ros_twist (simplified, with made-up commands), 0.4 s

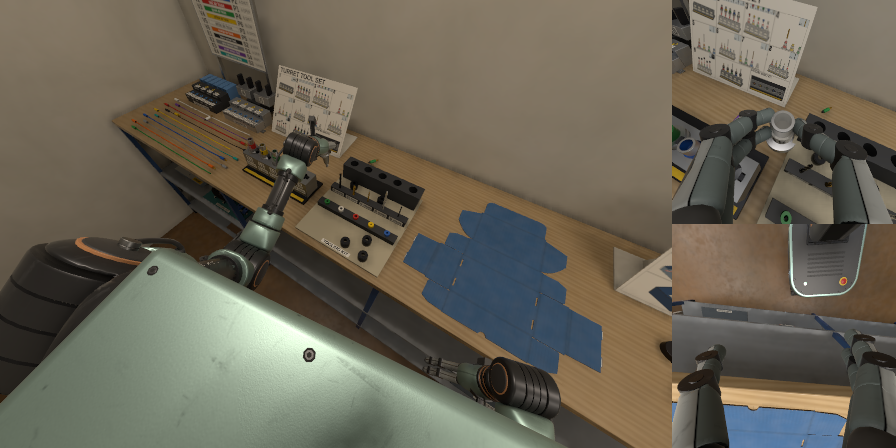R 227 -259 47, 1 0 -100, 1 100 0, 126, tips 0 -75 146, 12 74 147, -12 74 147. L 707 345 234, 83 16 -54, 24 -97 7, 19, tips 0 17 145, 12 -18 146, -12 -20 147. Base. Head 24 57. Camera 118 28 737, 50 23 -84, 41 -91 0

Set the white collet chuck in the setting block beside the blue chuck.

right_twist: {linear: {x: 0.000, y: 0.001, z: 0.000}, angular: {x: 0.00, y: 0.00, z: 0.00}}
right_gripper: {position: 0.126}
right_thumb: {thumb_x: 0.000, thumb_y: 0.000, thumb_z: 0.000}
right_index: {index_x: 0.000, index_y: 0.000, index_z: 0.000}
right_middle: {middle_x: 0.000, middle_y: 0.000, middle_z: 0.000}
left_twist: {linear: {x: -0.095, y: 0.126, z: -0.001}, angular: {x: 0.09, y: 0.21, z: -0.23}}
left_gripper: {position: 0.003}
left_thumb: {thumb_x: 0.000, thumb_y: 0.000, thumb_z: 0.000}
left_index: {index_x: 0.000, index_y: 0.000, index_z: 0.000}
left_middle: {middle_x: 0.000, middle_y: 0.000, middle_z: 0.000}
cmd_vel: {linear: {x: 0.000, y: 0.000}, angular: {z: 0.000}}
head: {pan: 0.00, tilt: 0.00}
